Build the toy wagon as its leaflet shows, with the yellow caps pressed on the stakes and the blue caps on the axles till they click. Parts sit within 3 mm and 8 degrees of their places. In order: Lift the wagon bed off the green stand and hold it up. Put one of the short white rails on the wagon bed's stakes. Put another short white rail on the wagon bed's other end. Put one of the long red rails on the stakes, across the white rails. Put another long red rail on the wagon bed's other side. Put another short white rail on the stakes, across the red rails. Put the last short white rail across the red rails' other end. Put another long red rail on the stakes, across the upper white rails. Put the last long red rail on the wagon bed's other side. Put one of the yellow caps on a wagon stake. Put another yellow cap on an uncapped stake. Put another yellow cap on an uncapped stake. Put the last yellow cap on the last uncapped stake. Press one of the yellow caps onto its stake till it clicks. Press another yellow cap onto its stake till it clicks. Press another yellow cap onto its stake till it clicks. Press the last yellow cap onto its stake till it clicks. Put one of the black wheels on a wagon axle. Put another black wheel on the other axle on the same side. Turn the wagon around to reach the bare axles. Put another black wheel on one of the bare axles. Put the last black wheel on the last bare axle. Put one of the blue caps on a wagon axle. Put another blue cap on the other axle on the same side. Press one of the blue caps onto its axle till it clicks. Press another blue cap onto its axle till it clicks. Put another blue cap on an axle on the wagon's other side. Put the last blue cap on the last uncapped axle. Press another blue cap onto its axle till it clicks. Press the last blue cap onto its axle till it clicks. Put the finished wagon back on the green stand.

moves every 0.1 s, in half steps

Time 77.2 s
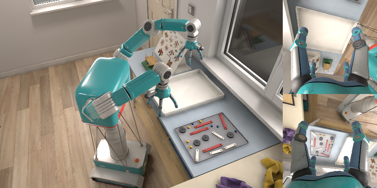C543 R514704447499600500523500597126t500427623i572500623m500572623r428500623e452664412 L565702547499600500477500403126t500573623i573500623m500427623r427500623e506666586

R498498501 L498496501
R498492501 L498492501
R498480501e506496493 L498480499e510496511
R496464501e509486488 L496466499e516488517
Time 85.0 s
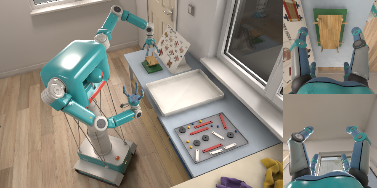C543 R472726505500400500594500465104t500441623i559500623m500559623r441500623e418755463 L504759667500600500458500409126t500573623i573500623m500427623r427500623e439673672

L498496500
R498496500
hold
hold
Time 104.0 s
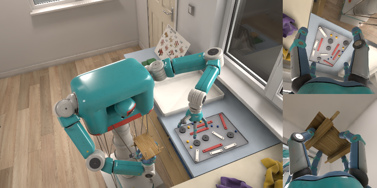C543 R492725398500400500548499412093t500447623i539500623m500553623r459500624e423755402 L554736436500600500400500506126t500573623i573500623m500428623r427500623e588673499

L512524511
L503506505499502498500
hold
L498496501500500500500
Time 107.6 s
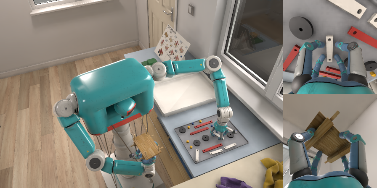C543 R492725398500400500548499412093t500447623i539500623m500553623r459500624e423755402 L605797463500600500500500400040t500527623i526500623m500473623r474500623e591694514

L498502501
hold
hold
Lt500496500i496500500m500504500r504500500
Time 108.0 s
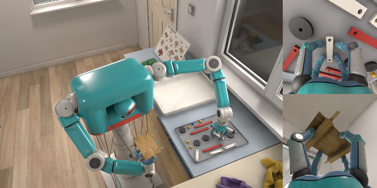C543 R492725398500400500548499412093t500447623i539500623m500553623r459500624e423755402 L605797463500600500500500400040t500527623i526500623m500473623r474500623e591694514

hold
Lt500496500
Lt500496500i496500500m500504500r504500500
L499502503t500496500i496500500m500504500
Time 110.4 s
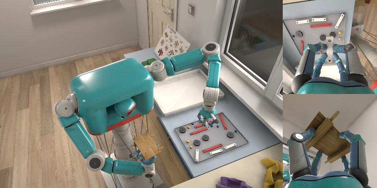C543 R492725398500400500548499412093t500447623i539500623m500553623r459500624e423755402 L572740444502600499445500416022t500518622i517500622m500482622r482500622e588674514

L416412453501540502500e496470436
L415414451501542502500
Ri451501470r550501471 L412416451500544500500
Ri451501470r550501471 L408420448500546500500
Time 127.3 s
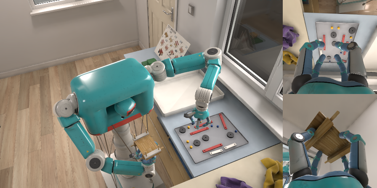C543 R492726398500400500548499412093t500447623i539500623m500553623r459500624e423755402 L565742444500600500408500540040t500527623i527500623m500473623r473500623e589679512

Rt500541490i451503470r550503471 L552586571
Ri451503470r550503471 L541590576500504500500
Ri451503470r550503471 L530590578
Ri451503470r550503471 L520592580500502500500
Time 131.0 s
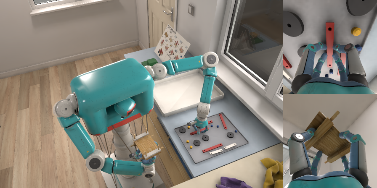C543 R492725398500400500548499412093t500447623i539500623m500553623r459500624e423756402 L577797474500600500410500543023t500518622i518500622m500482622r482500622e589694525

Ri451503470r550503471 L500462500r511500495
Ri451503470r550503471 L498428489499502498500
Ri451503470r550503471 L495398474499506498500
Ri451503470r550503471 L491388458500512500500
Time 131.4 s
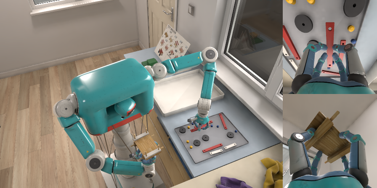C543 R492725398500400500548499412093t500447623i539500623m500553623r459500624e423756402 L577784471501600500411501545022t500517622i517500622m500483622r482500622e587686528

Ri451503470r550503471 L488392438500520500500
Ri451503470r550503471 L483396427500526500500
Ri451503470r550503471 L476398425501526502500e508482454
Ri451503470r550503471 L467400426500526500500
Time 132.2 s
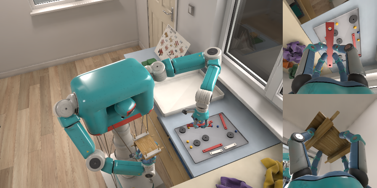C543 R492726398500400500548500412093t500447623i539500623m500553623r459500624e423756402 L562740441501600500434501575022t500518622i517500622m500483622r482500622e589679508

Ri451503470r550503471 L422410448500530500500
Ri451503470r550503471 L418412453500532500500
Ri451503470r550503471 L414414457500532500500e478466413
Ri451503470r550503471 L410416462500534500500e470460415
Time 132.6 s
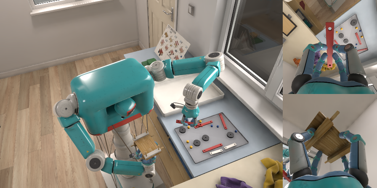C543 R492726398500400500548500412093t500447623i539500623m500553623r459500624e423755402 L545721431501600500454501589022t500518622i517500622m500483622r482500622e586673490

Ri451503470m500445479r550503471 L405416465500538500500
Ri451503470r550503471 L401422467500538500500
Ri451503470r550503471 L400430466500540500500
Ri451503470r550503471 L397444458499540498500
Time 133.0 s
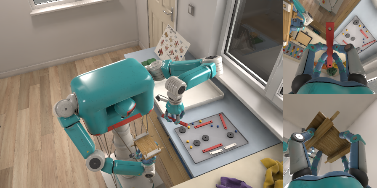C543 R492726398500400500548499412093t500447623i539500623m500553623r459500624e423756402 L524705423501600500481501598022t500518622i517500622m500483622r482500622e576665471

Ri451503470r550503471 L395464443499538498500e424474407
Ri451503470r550503471 L394480431500536500500e415482408
Ri451503470r550503471 L397492424500534500500i491501497e411494413
Ri451503470r550503471 L401498424498534501500e406502421
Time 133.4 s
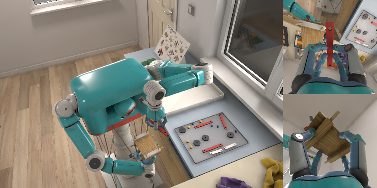C543 R492725398500400500548499412093t500447623i539500623m500553623r459500624e423755402 L501700409502600500509500600022t500518622i517500622m500483622r482500622e558661451

Ri451503470r550503471 L404500424498534501500e401504431
Ri451503470r550503471 L423510438497526499500
Ri451503470r550503471 L451526463497516499500
Ri451503470r550503471 L477526484
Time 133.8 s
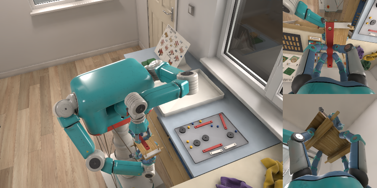C543 R492726398500400500548499412093t500447623i539500623m500553623r459500624e423755402 L485703396502600499528501596022t500518622i518500622m500483622r482500622e541663439

Ri451503470r550503471 L495514496
Ri451503470r550503471 L498502501500500500500
Ri451503470r550503471
Ri451503470r550503471 L499496503
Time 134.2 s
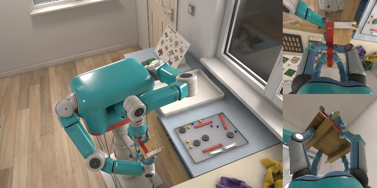C543 R492725398500400500548499412093t500447623i539500623m500553623r459500624e423755402 L484705395501600499529501596022t500518622i518500622m500483622r482500622e540664438

Ri451503470r550503471
Ri451503470r550503471
Ri451503470r550503471 L499496503
Ri451503470r550503471
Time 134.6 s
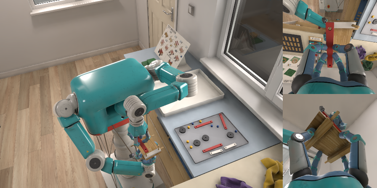C543 R492726398500400500548499412093t500447623i539500623m500553623r459500624e423755402 L484705395501600499529501596022t500518622i518500622m500483622r482500622e541664438

Ri451503470r550504471
Ri451503470r550504471 Li490501496r511501495
Ri451503470r550504471
Ri451503470r550504471
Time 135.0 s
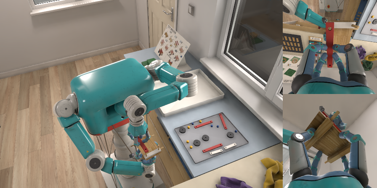C543 R492726398500400500548499412093t500447623i539500623m500553623r459500624e423755402 L484705395501600499529501596022t500518622i517500622m500483622r482500622e541664438

Ri451503470r550504471 L499498503
Ri451503470r550504471 L499500503499502503500
Ri451503470r550504471 L499504503
Ri451503470r550504471 L501508502
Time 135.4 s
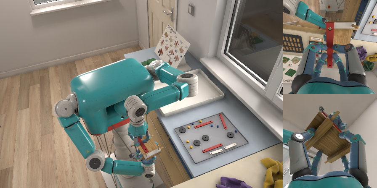C543 R492726398500400500548499412093t500447623i539500623m500553623r459500624e423755402 L484706395500600499530501596022t500518622i517500622m500483622r482500622e541665439

Ri451503470r550504471 L500512500
Ri451503470r550504471 L498514501
Ri451503470r550504471
Ri451503470r550504471 L499502503i490501495m499510496r511501495
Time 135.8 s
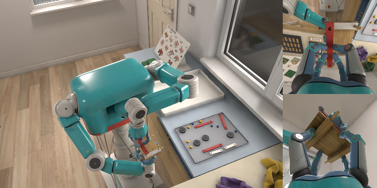C543 R492726398500400500548499412093t500447623i539500623m500553623r459500624e423755402 L484708395500600499529501596022t500518622i517500622m500483622r482500622e542666438

Ri451503470r550504471
Ri451503470r550504471
Ri451503470r550504471
Ri451503470r550504471 L498510501
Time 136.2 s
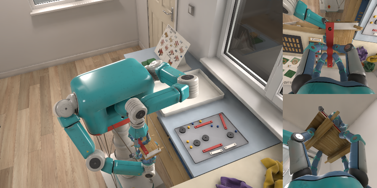C543 R492726398500400500548499412093t500447623i539500623m500553623r459500624e423755402 L484709395500600499529501596022t500518622i517500622m500482622r482500622e542666438

Ri451503470r550504471 L498524501i490501495m499510495r511501494
Ri451503470r550504471 L498530501i490501495m499510495r511501494
Ri451503470r550504471 L498526501i490501496m499510495r511501495
Ri451504470r550504471 L499516503i490501496m499510496r511501495
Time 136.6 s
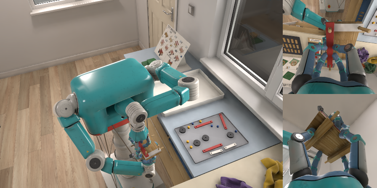C543 R492726398500400500548499412093t500447623i539500623m500553623r459500624e423755402 L484715395500600499529501596022t500518622i517500622m500483622r483500622e543669437

Ri451504470r550504471 Li490501496m499510496r511501495
Ri451504470r550504471 Li490501495m499510495r511501495
Rt500541491i451504470r550504471 Li490501495m499510495r511501495
Ri451504470r550504471 Lt500495498i492501497m499508497r508501497
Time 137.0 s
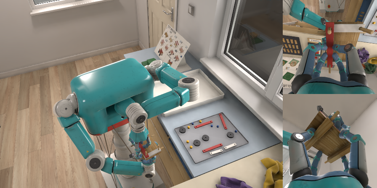C543 R492726398500400500548499412093t500447623i539500623m500553623r459500624e423755402 L484716395500600499529501596022t500518622i517500622m500483622r483500622e543670437

Ri451504470r550504471 L500498500t500498499i498500499m500503499r503500499
Ri451504470r550504471 Lt500501500i501500500m500499500r499500500
Ri451504470r550504471 Lt500502500i502500500m500498500r498500500
Ri451504470r550504471 L498492504t500503500i503500500m500497500r497500500
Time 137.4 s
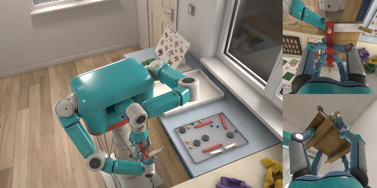C543 R492726398500400500548499412093t500447623i539500623m500553623r459500624e423755402 L484716395500600499529501596025t500519622i519500622m500481622r481500622e543670437

Ri451504470r550504471 L498468504t500504500i504500500m500496500r496500500
Ri451504470r550504471 L503442505500498500500t500506500i506500500m500493500r494500500
Ri451504470r550504471 L522428522500492500500
Ri451504470r550504471 L545428542500484500500i504500501
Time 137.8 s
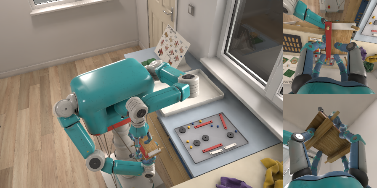C543 R492726398500400500548499412093t500447623i539500623m500553623r459500624e423755402 L486706397500600499527501596037t500525623i524500622m500475623r476500622e544665440

Ri451504470r550504471 L571454563500476500500r498500501
Ri451504470r550504471 L590482577500472500500t500501501e591488569
Ri451504470r550504471 L599498583500468500500e598496582
Ri451504470r550504471 L600502582503466501500m500500501e593504589
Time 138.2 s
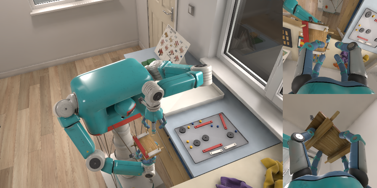C543 R492726398500400500548500412093t500447623i539500623m500553623r459500624e423755402 L504700412500600498507502600040t500527623i526500623m500473623r474500623e562662454

Ri451504470r550504471 L603512576503466501500e585512595
Ri451504470r550504471 L607526563502464499500e578522599
Ri451504470r550504471 L609542548502462499500e566530595
Ri451504470r550504471 L606554537500462500500e555534593
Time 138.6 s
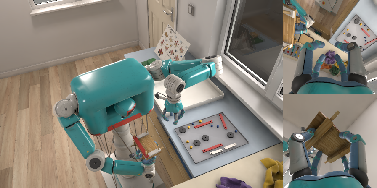C543 R492726398500400500548499412093t500447623i539500623m500553623r459500624e423755402 L528706425500600499480501598041t500527623i527500623m500473624r474500623e579666475

Ri451504470r550504471 L604562534500464500500e545534593
Ri451504470r550504471 L601562541502466499500
Ri451504470r550504471 L599564547502468499500
Ri451504470r550504471 L595566552500470500500
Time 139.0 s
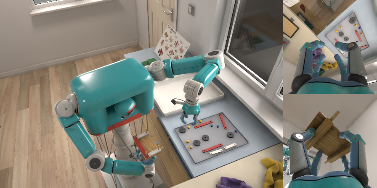C543 R492726398500400500548499412093t500447623i539500623m500553623r459500624e423756402 L550720434501600499455501589040t500527623i527500623m500473624r474500623e587673496

Ri451504470r550504471 L592570559500470500500
Ri451504470r550504471 L585570563500472500500
Ri451504470r550504471 L580570569500472500500
Ri451504470r550504471 L575572573500474500500
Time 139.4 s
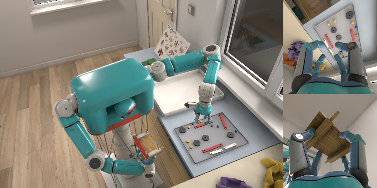C543 R492726398500400500548499412093t500447623i539500623m500553623r459500624e423756402 L569736447500600500437500577040t500527623i527500623m500473624r474500623e588677517

Ri451504470r550504471 L566578578500474500500
Ri451504470r550504471 L556580580500474500500
Ri451504470r550504471 L544582584502474499500
Ri451504470r550504471 L533584586501474497500
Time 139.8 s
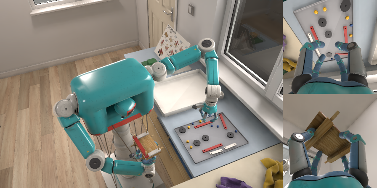C543 R492725398500400500548499412093t500447623i539500623m500553623r459500624e423755402 L582754464500600500423500563040t500527623i527500623m500473624r474500623e584676532

Ri451504470r550504471 L523588588499472498500
Ri451504470r550504471 L513590588500474500500
Ri451504470r550504471 L509594578500478500500
Ri451504470r550504471 L506596563500480500500
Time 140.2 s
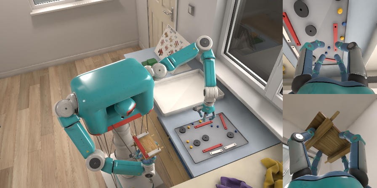C543 R492725398500400500548499412093t500447623i539500623m500553623r459500624e423755402 L585775482500600500412500547040t500527623i527500623m500473624r474500623e581676539

Ri451504470r550504471 L502580539
Ri451504470r550504471 L499558517
Ri451504470r550504471 L501530504
Ri451504470r550504471
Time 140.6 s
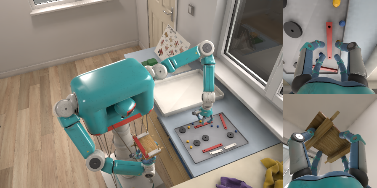C543 R492726398500400500548499412093t500447623i539500623m500553623r459500624e423756402 L586788487500600500410500543040t500527623i527500623m500473624r474500623e583682537

Ri451504470r550504471
Ri451504470r550504471
Ri451504470r550504471
Ri451504470r550504471 L498498501
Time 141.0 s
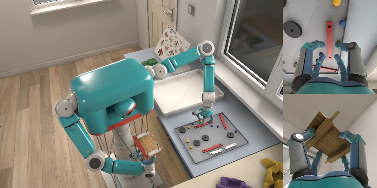C543 R492726398500400500548499412093t500447623i539500623m500553623r459500624e423756402 L586788487500600500410500543040t500527623i527500623m500473624r474500623e583682537

Ri451504470r550504471 L497508499
Ri451504470r550504471 L499526498e511512483
Ri451504470r550504471 L499534498e511520481
Ri451504470r550504471 L501528497500498500500
